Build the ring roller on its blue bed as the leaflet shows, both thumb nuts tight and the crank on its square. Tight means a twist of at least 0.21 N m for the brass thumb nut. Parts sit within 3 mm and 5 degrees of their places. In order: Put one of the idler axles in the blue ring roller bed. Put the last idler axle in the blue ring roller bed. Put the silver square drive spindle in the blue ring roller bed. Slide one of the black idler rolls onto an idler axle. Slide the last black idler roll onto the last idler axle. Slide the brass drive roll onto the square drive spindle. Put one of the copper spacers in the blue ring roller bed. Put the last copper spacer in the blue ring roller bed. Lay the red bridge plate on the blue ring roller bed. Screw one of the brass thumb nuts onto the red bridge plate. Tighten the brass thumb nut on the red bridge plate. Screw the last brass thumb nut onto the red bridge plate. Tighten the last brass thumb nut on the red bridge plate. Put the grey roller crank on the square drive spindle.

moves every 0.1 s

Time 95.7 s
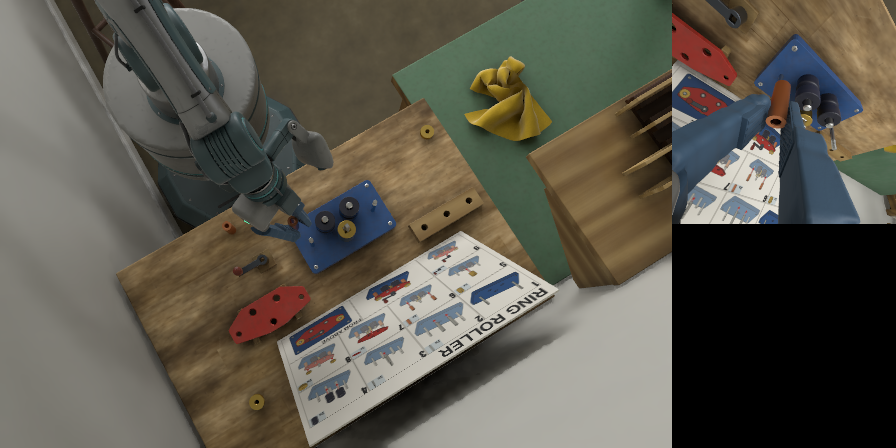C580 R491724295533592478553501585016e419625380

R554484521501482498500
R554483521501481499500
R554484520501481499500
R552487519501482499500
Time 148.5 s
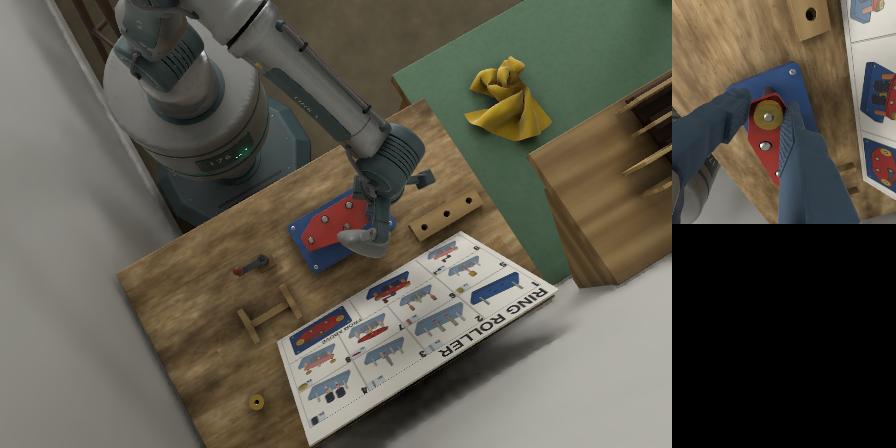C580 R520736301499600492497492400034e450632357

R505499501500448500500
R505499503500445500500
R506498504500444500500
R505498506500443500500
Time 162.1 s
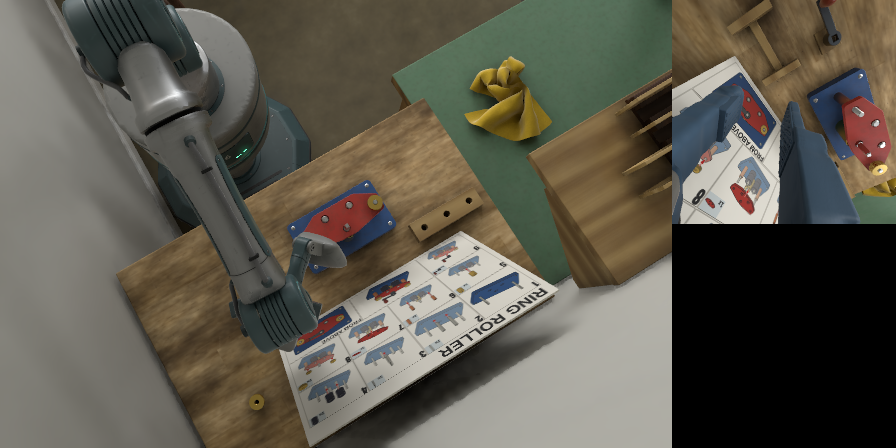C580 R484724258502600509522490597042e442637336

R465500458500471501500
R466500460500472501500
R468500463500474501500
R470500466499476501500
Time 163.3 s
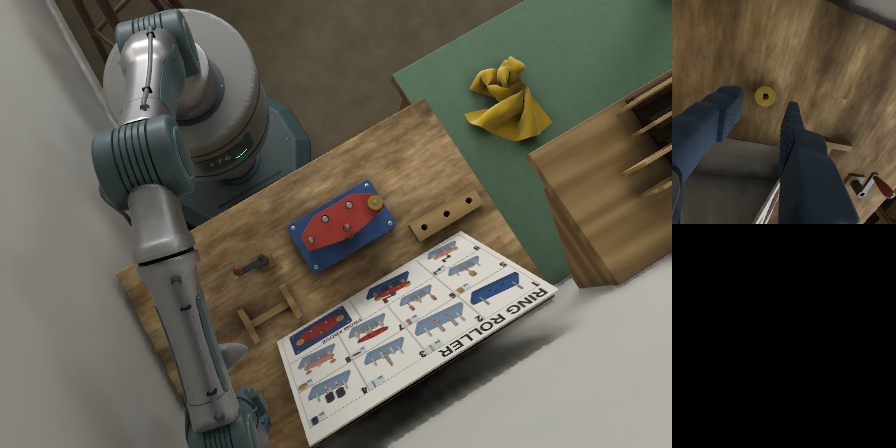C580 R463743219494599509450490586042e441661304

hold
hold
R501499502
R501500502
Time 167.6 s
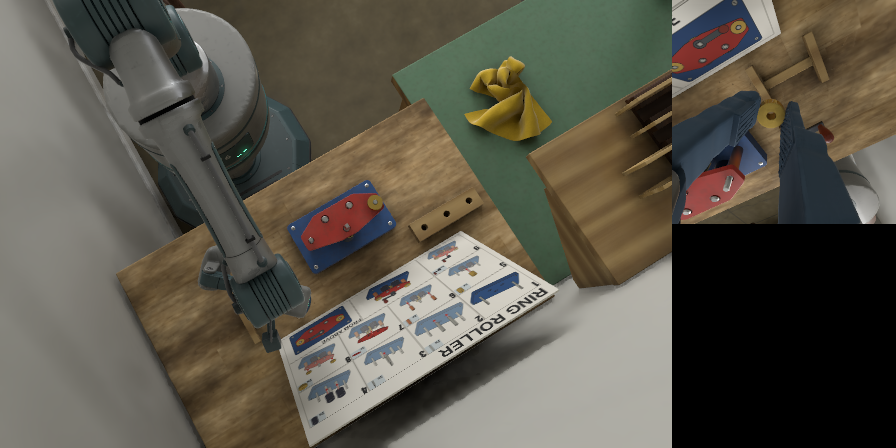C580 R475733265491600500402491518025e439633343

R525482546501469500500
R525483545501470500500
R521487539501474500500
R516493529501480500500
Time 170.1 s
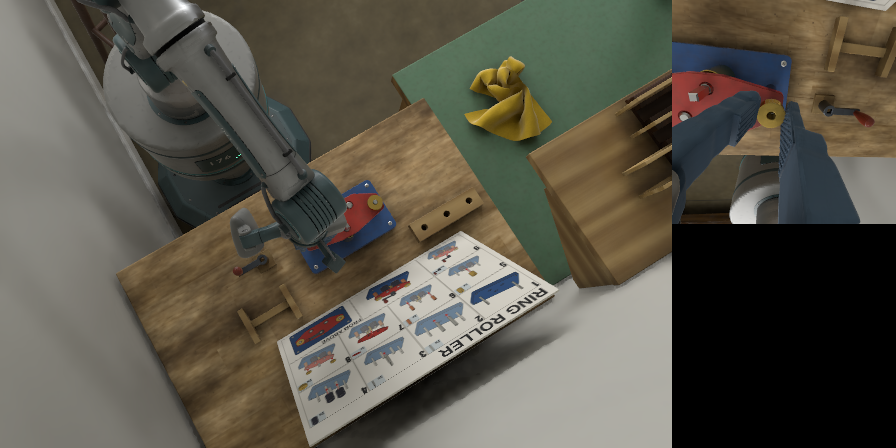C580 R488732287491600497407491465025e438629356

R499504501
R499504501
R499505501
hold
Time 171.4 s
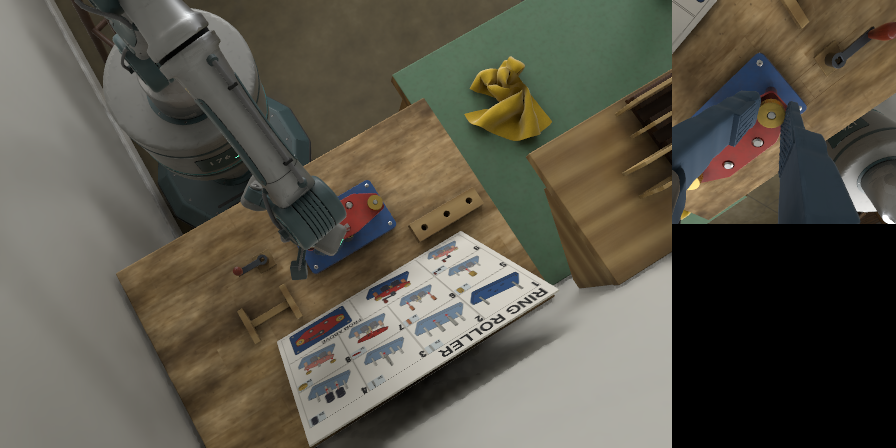C580 R488735290492600504416491553025e439630355

R504502506501557499500
R505502505500556499500
R506502504500556499500
R506502502500557499500
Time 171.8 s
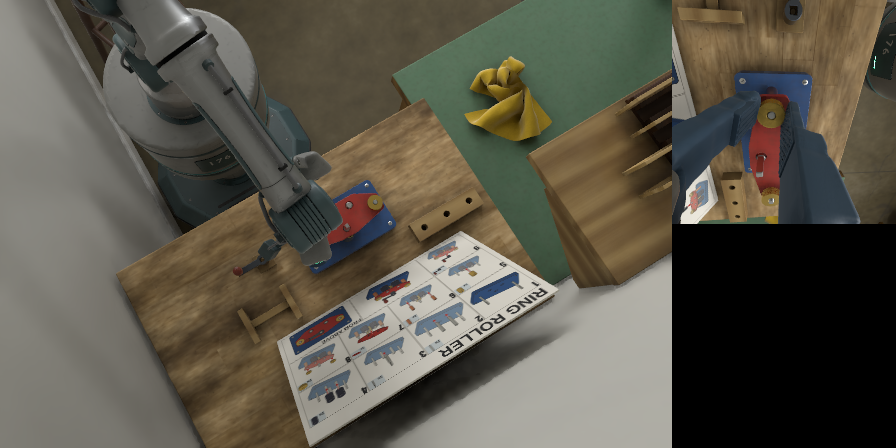C580 R491735292498600508483491598025e439630354

R506502501500557499500
R506502500500557499500
R506502498499557498500
R505502497499557499500
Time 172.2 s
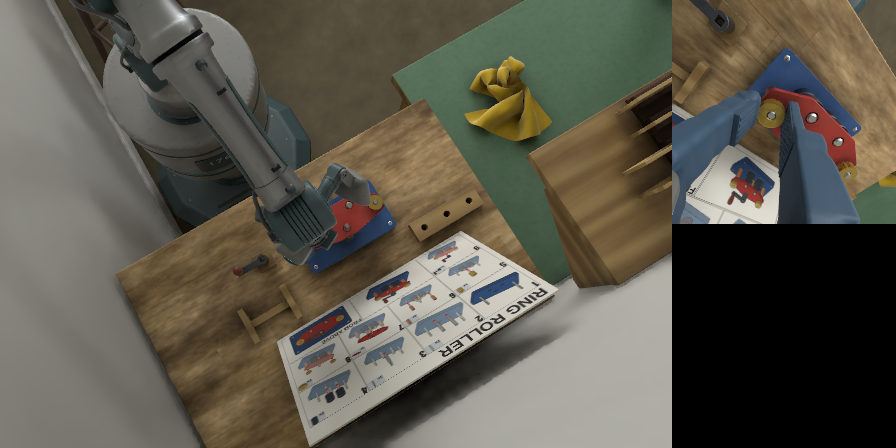C580 R493735291505600507562492578025e438629355

R504502496500557499500
R503502495500557499500
R502502494499556499500
R501502494499556499500
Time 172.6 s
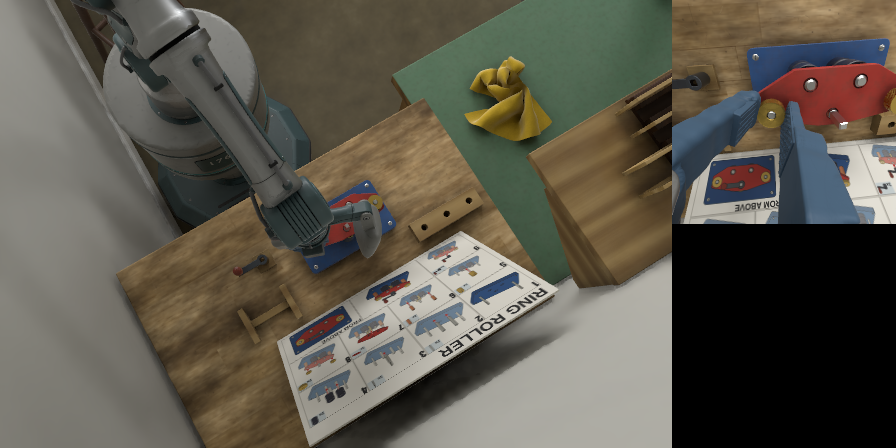C580 R495735289508600501599492507025e437629356

R499502494499557499500
R498502494499557499500
R496502495499557499500
R495502495499557499500
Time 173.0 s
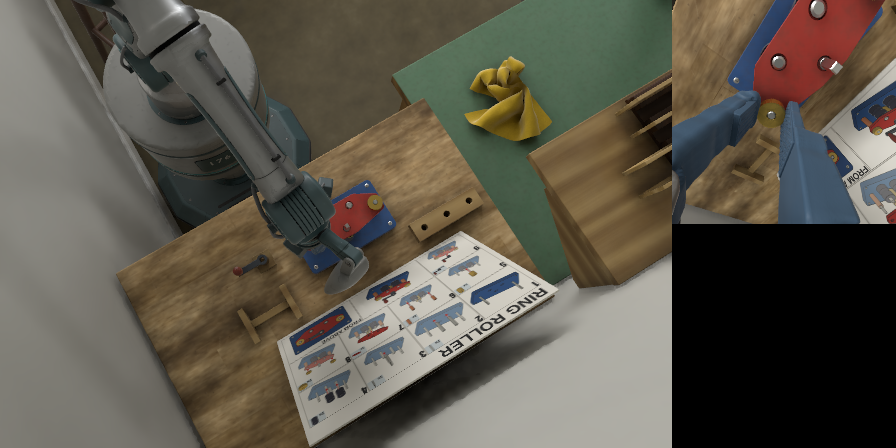C580 R494735286505600494571492430025e437629357

R494502497499557499500
R493502498499557499500
R493502499499556499500
R493502500499555499500
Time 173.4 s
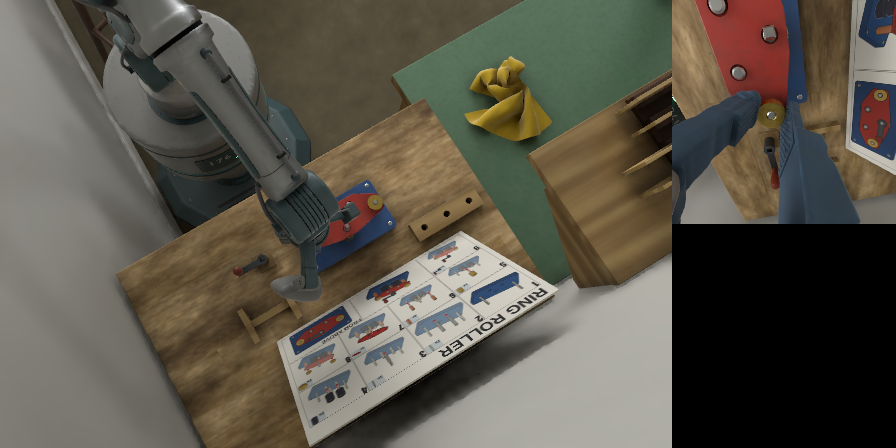C580 R491735285500600492507492401025e437629357

R494502501499549500500
R495502502499539500510
R497502501499523500509
hold
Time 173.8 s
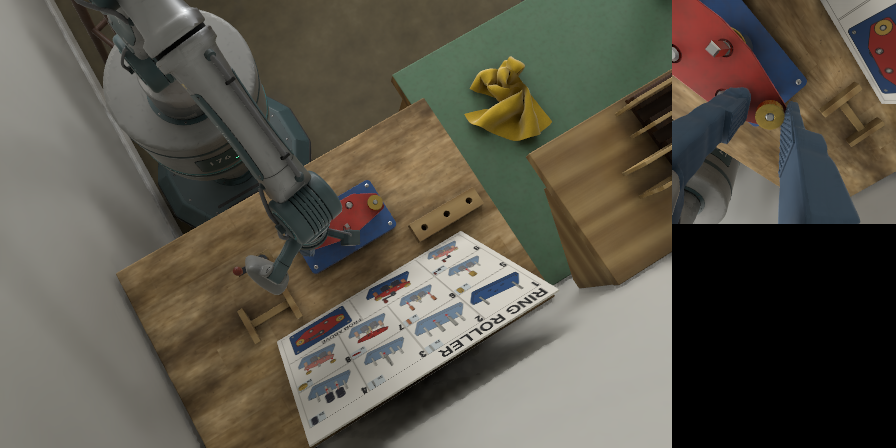C580 R490736285496600493452492413034e438629356

R499499502
R499499502500498500500
R501499500500485500500
R502499498500470500500
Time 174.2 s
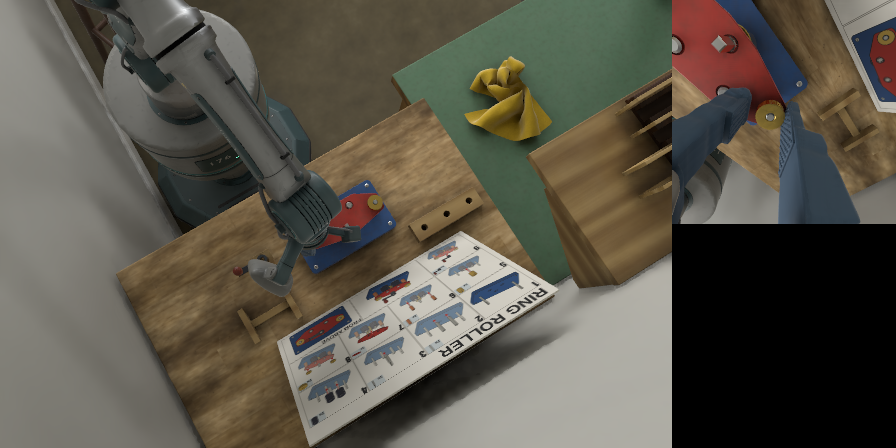C580 R490736285497600492466492406034e438629356

R505498498500456500500
R506498499500448500500
R507498501500444500500
R507499503500443500500
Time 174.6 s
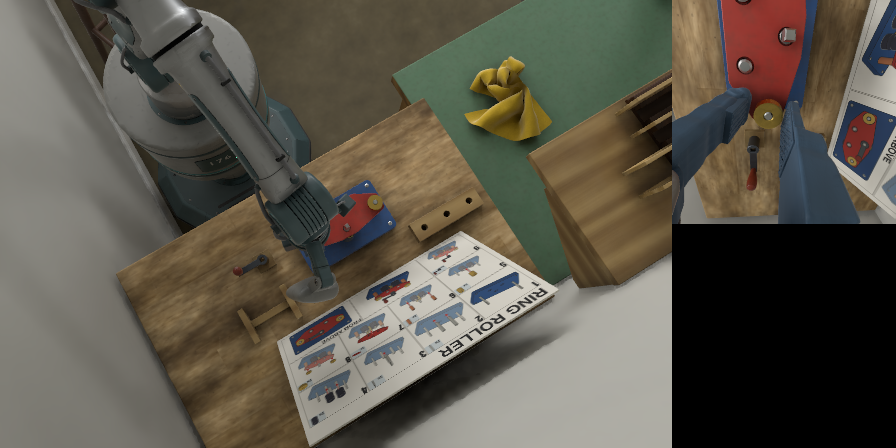C580 R493736285503600493541492409034e437629356

R506499505500443500500
R505499507500444500500
R504499508500444500500
R502499508500444500500
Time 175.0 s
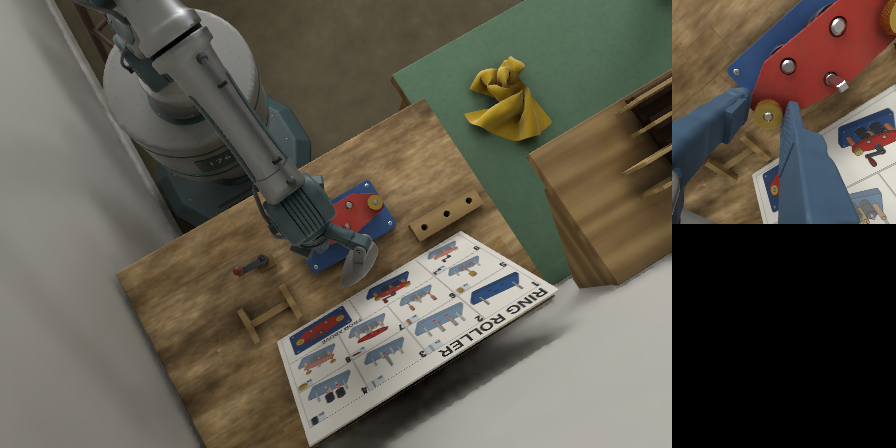C580 R495736287508600497595492470034e437629356

R501499508500444500500
R499499508501443500500
R497499509501443500500
R495499508501444500500
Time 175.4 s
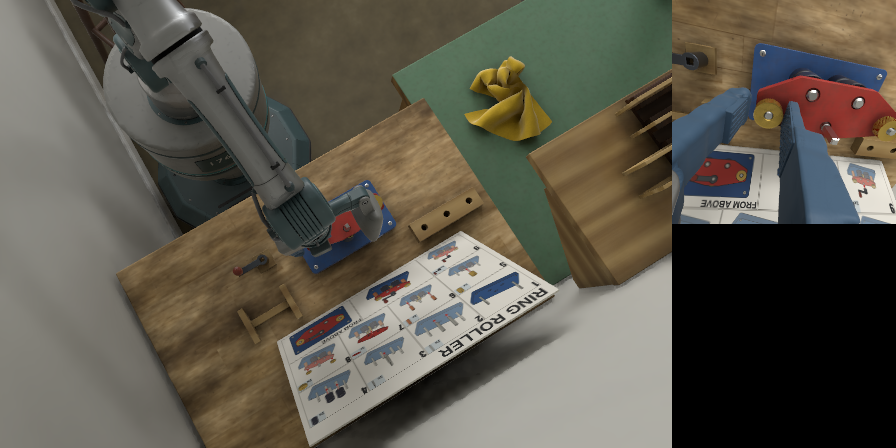C580 R495736290507600504586491551034e437629355

R494499507500444500500
R494499506500444500500
R493499505500444501500
R492499502500443501500
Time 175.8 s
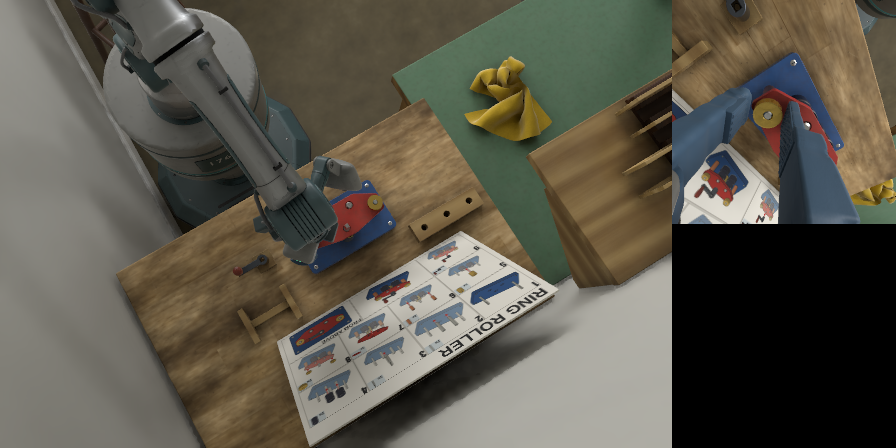C580 R492736292502600508519492598034e438629355

R491499501501443501500
R491499499501444501500
R492499498500444501500
R493499496500444500500
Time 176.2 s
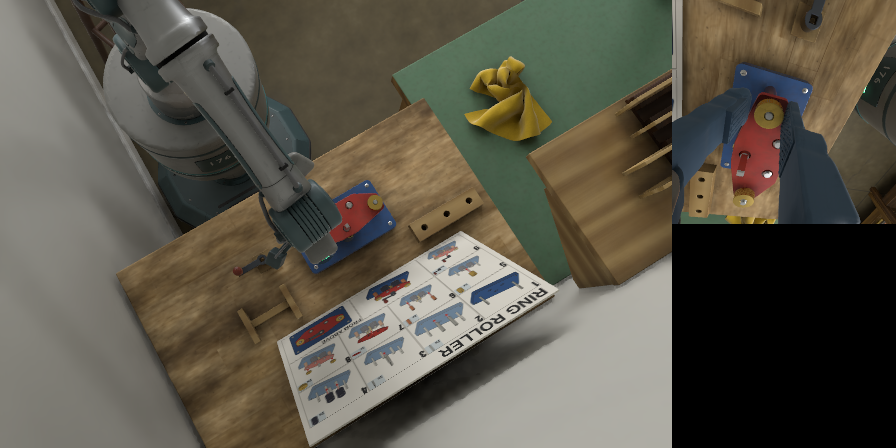C580 R489736292495600507440491579034e439630354

R493498495500444500500
R494498494500444501500
R496499493499444501500
R499499493499445501500
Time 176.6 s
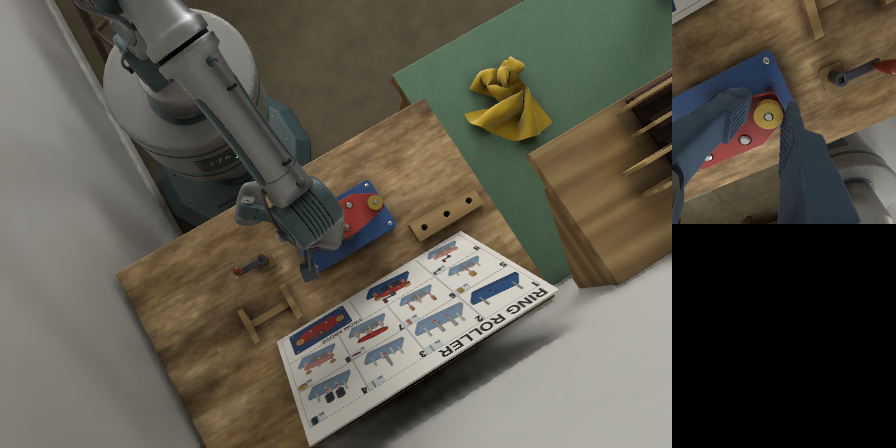C580 R487736289491600501401491508034e439629355

R501499494500452500500
R502499496500462500482
R502499498500478500500
R501499500
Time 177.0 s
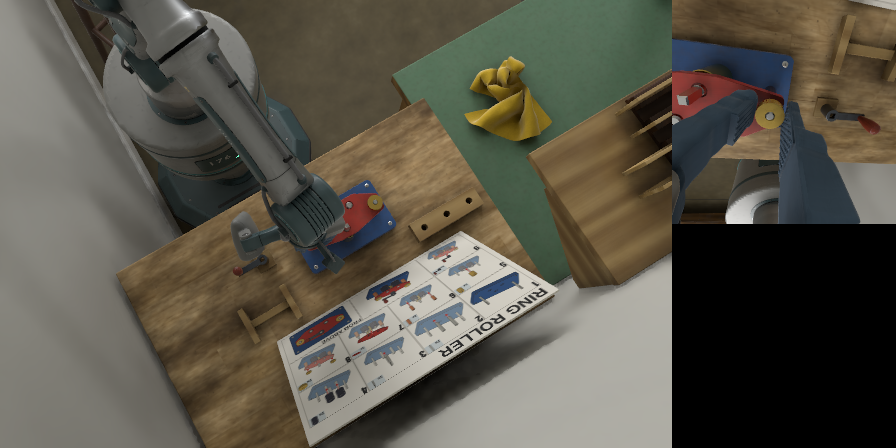C580 R488736287492600497408491463027e439629355

hold
hold
hold
R500499502499516500500
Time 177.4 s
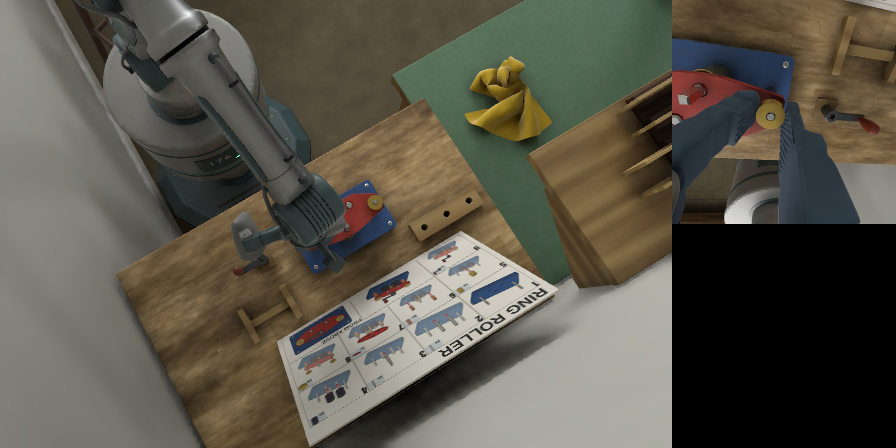C580 R488736287492600497407491465027e439629355

R499499504499532500500
R500499506500545499500
R501499507500553499500
R502499507500557499500
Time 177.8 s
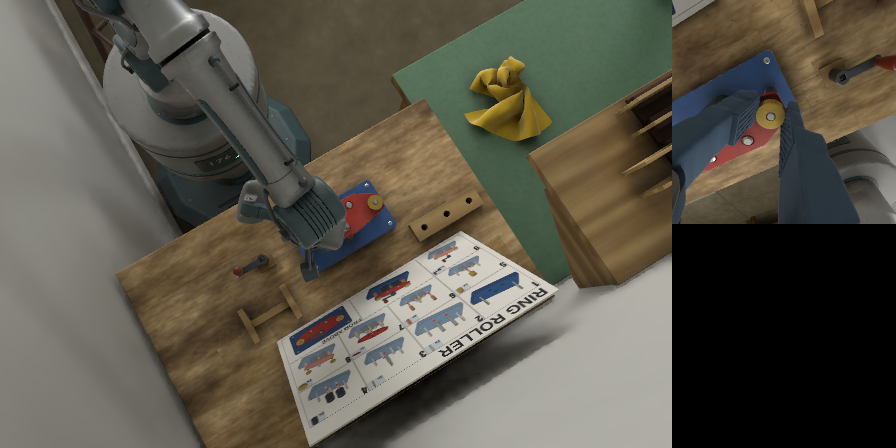C580 R488736290491600503405491531026e439630354

R503499506500558499500
R504499505500558499500
R505499504500558499500
R506499503499558499500
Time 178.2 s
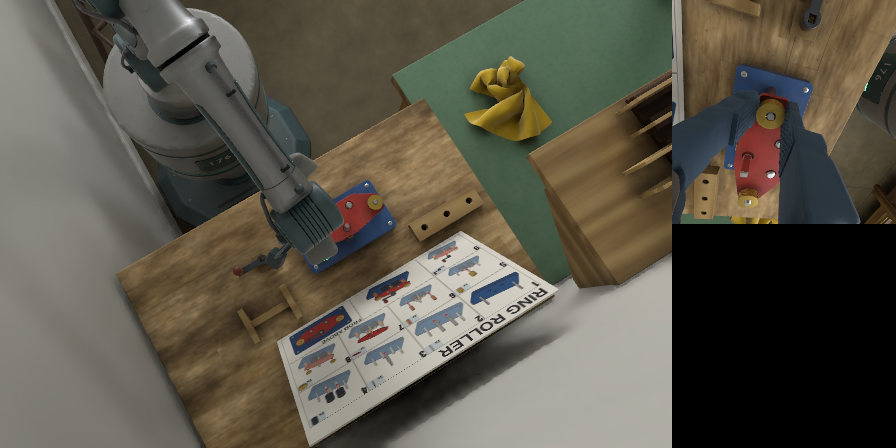C580 R490736292496600509461491592026e439630354

R506499502499558499500
R506499500499558499500
R506499499500558499500
R505499498500557499500
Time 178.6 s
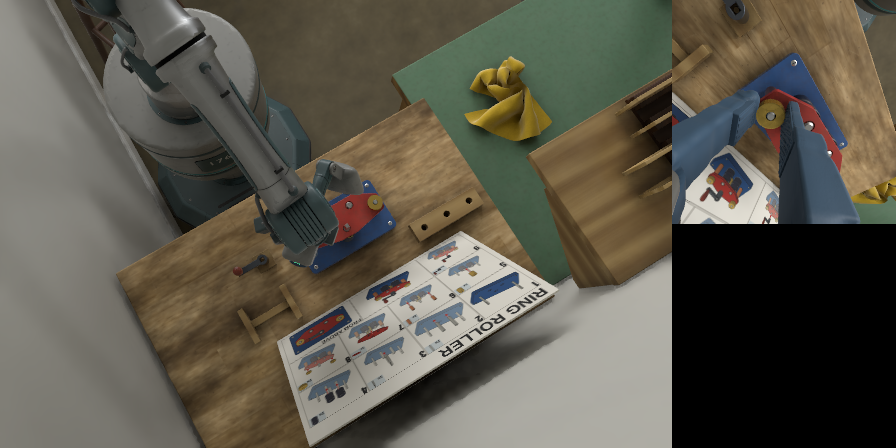C580 R493736292503600508543491590026e439630354

R505499496499557499500
R504499495499557499500
R503499495499557499500
R501499494500556499500
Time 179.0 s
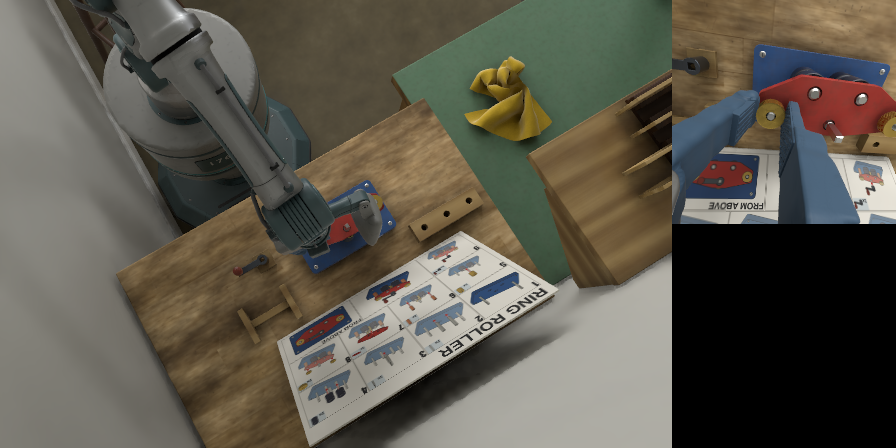C580 R495736289508600502596492527026e438629355

R500499494500556499500
R498499494499557499500
R497499495499557499500
R496499495499556499500
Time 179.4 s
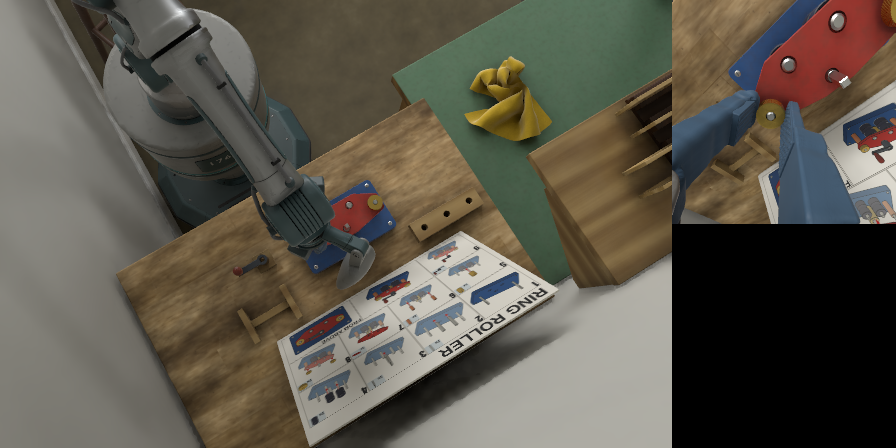C580 R494736286507600496584492446026e437629356

R495499496499556499500
R494499497499557499500
R494499498499557499500
R493499500498556499500
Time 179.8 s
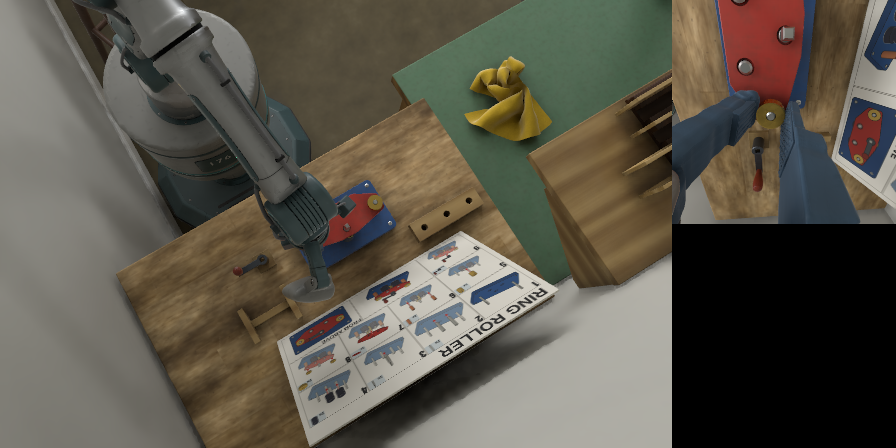C580 R492736285501600493516493402026e437629356

R493499501498555500500
R494499502499549500500
R496499502499539500510
R498499502499522500507
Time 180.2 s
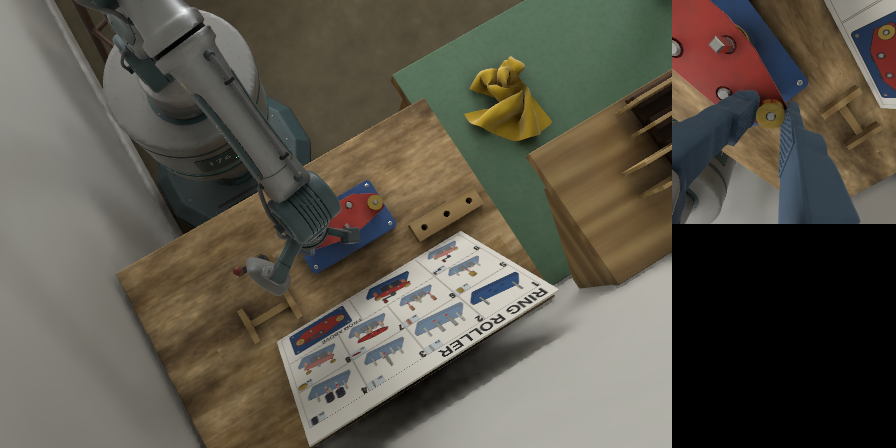C580 R489736285496600493453492412033e438629356

hold
hold
R500500501500497500500
R501499500500485501500
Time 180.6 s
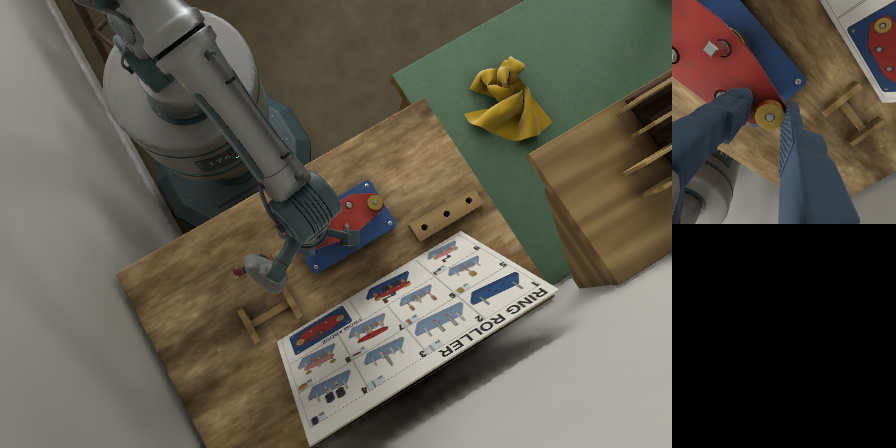C580 R489736285496600492454491412034e438629356

R503499498500469501500
R505499498500456500500
R506499499500448500500
R507499502500444500500
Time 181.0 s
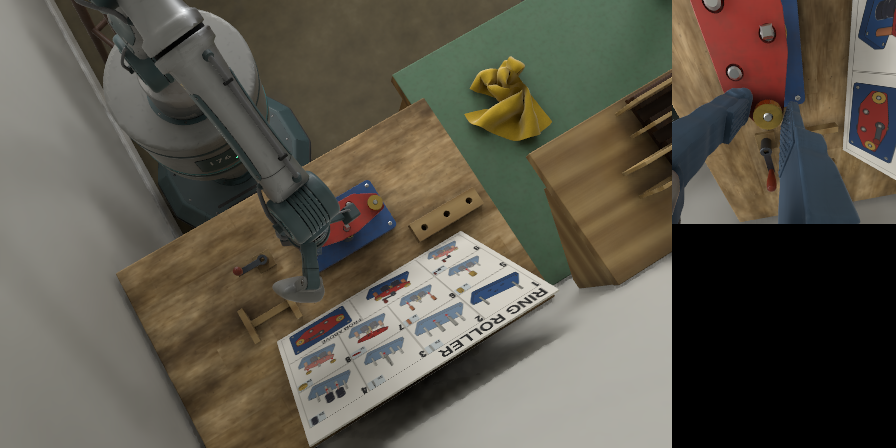C580 R492736284501600491519491402034e438629356

R507499504500443500500
R506499505500444500500
R505498506500444500500
R504498507500443500500
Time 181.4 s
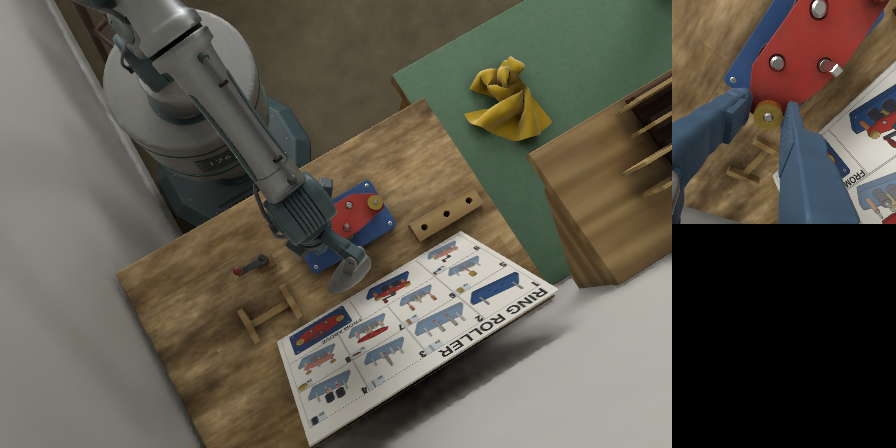C580 R495736286507600495580491441034e437629356

R503499508501443500500
R501499508501444500500
R499499508500444500500
R497499509500444500500
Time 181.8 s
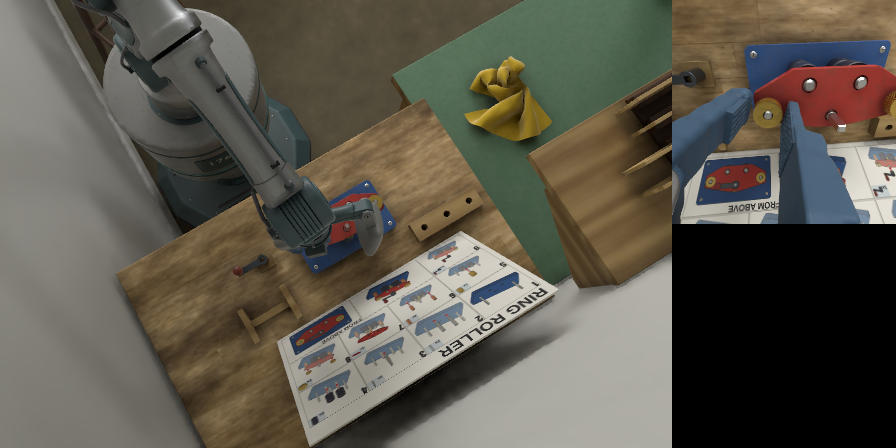C580 R495736289508600502595491530034e437629356

R495499509501443501500
R494499507501443501500
R493499506501444500500
R492499504500444500500
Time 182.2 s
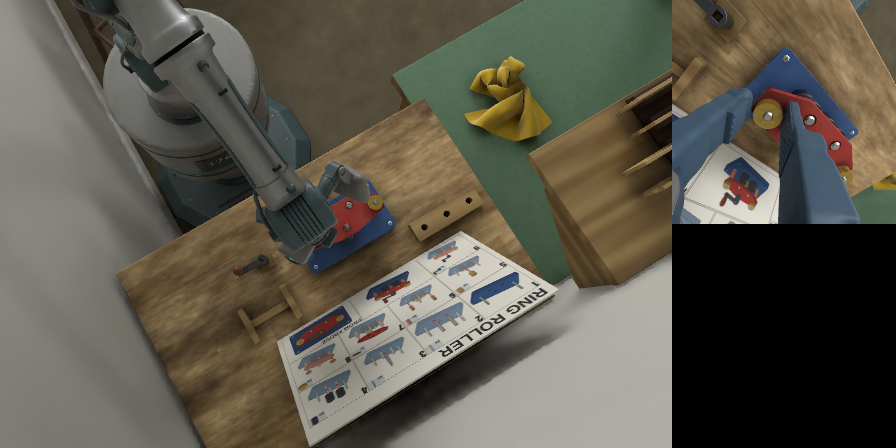C580 R493736292504600508540491591034e438629355

R492499502500444500500
R492499501500444501500
R492499500500444501500
R492499498500443501500
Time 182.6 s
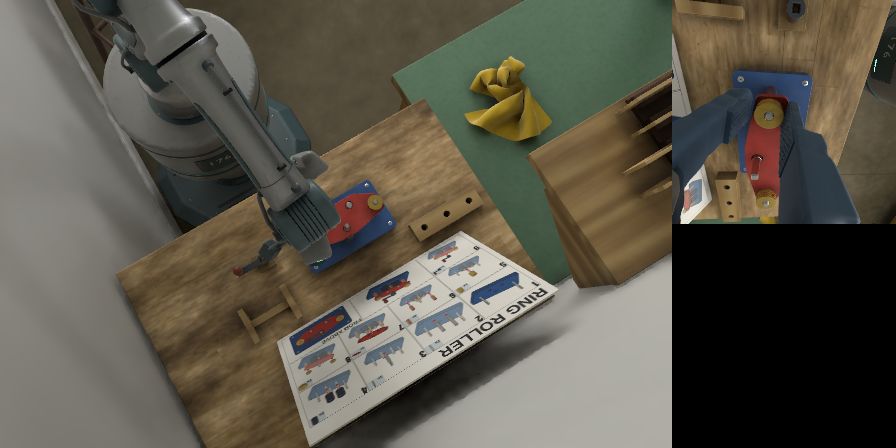C580 R490736292497600508459492591034e439630354

R492499497500443501500
R493499495500444501500
R495498494500444501500
R497498493500444501500
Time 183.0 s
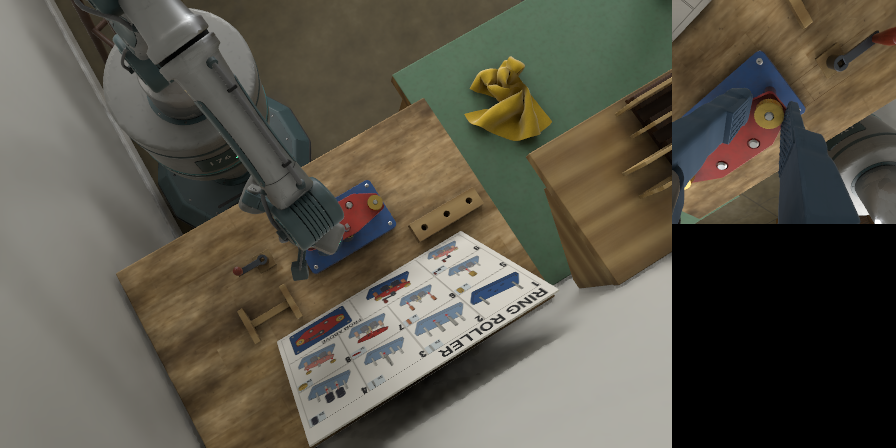C580 R487736290492600503405491529034e439630354

R498499493500445501500
R500499494500452500500
R502499496500462500482
R502499498500478500500
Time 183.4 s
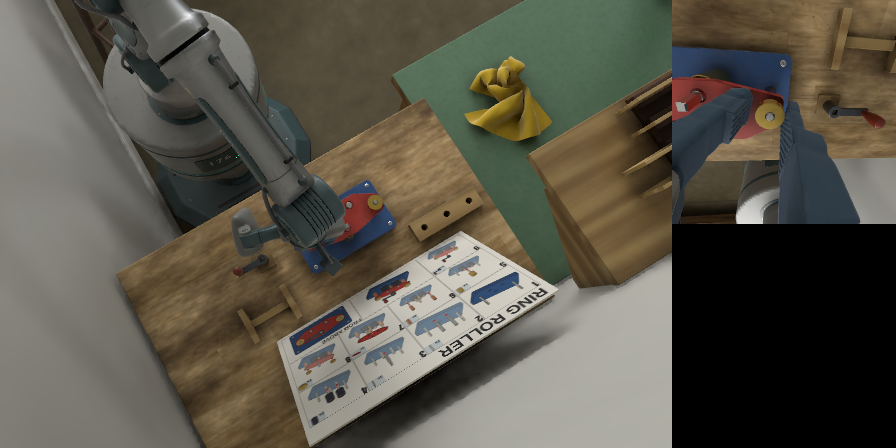C580 R488736287491600498406491466034e439629355

hold
hold
R501499501
hold
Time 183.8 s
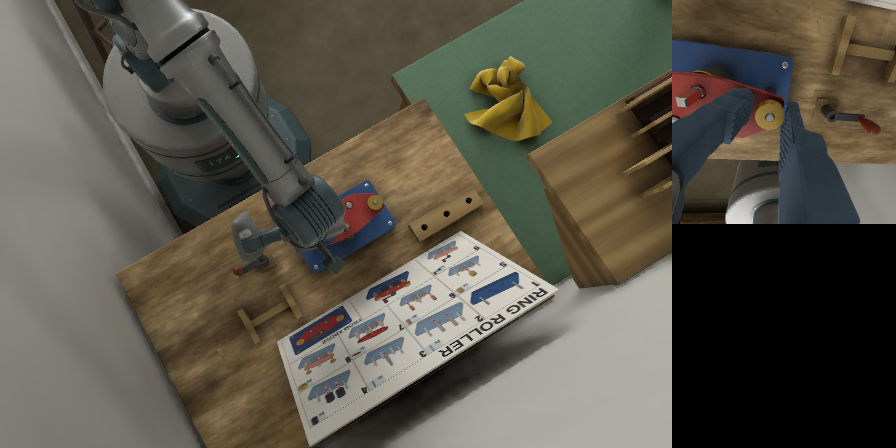C580 R488736287492600497407491463028e439629355

hold
hold
hold
hold
R500499503499516500500
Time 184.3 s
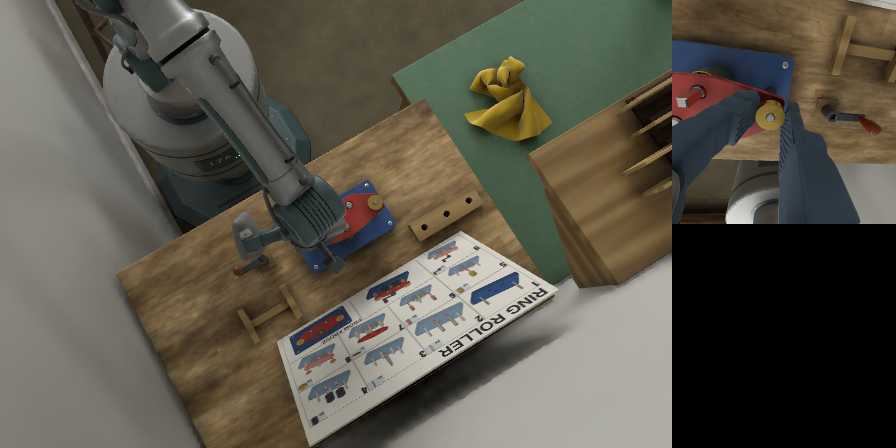C580 R488736287491600497406491466027e439629355

R499499505499532499500
R500499506500545499500
R501499507500553500500
R502499507500556500500
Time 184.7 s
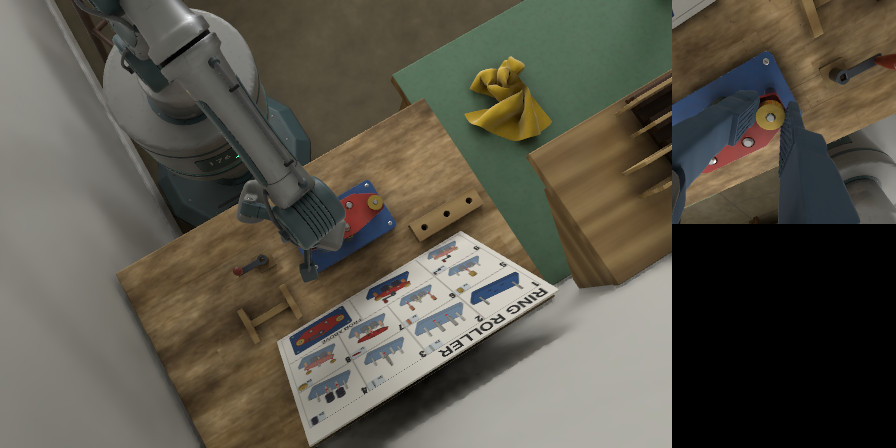C580 R488736289491600503406491533026e439630354

R504499507500557499500
R505499506500557499500
R506499505500557499500
R507499503500557499500
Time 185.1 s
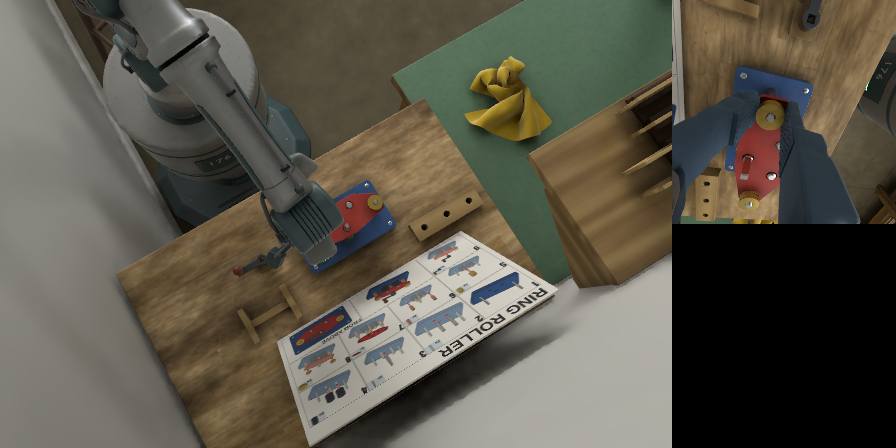C580 R490736292496600508462491592026e439630354

R507499502500557499500
R507499500499557499500
R507499499499557499500
R506499497499557499500
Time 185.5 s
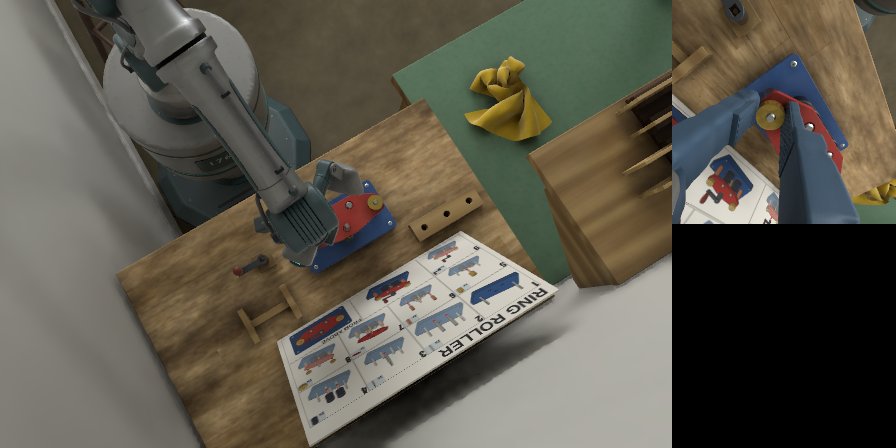C580 R493736292503600508544491590026e439630354

R506499496499557498500
R505499495499557499500
R503499494499557499500
R502499494499556499500
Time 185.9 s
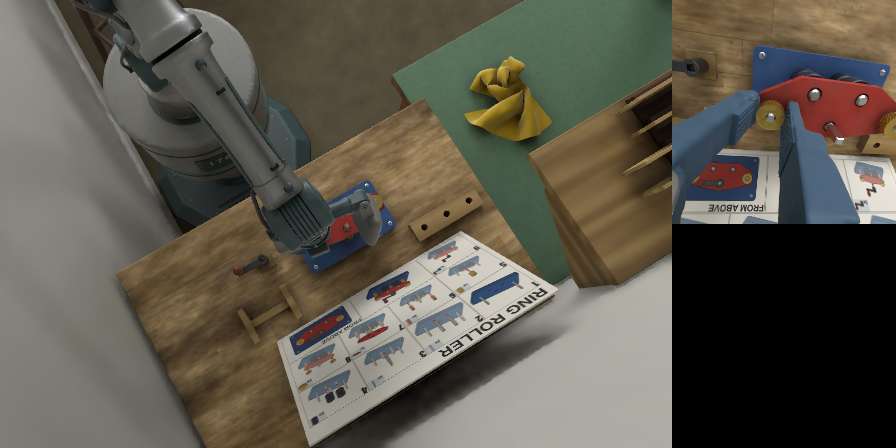C580 R495736289508600503596492527026e438629355

R500499493499556499500
R499499493499556499500
R497499494499556499500
R496499494499557499500
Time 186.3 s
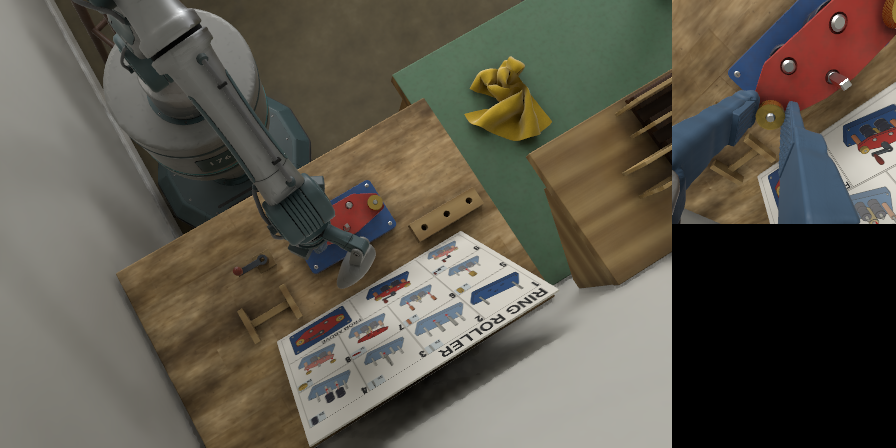C580 R494736286506600496584492446026e437629356

R495499495499557499500
R494499497499556499500
R493499498499556499500
R493499499499557499500
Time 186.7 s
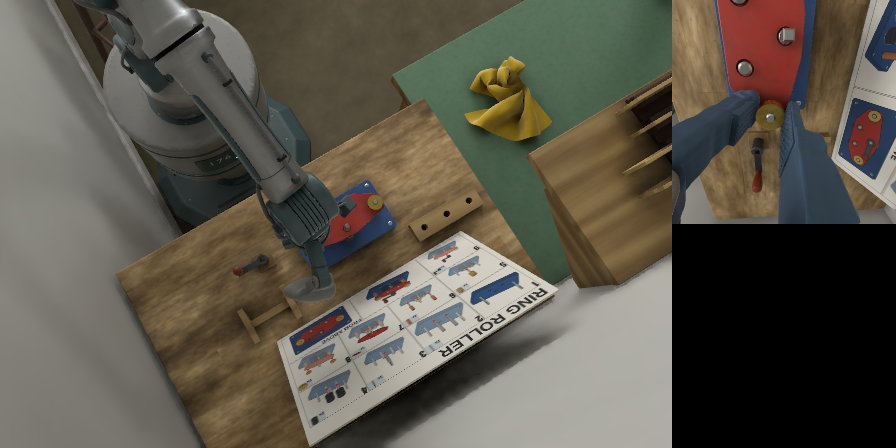C580 R492736285501600493516493402026e438629356

R493499501498555499500
R494499502498548499500
R495499502499538500510
R497499502499522500508
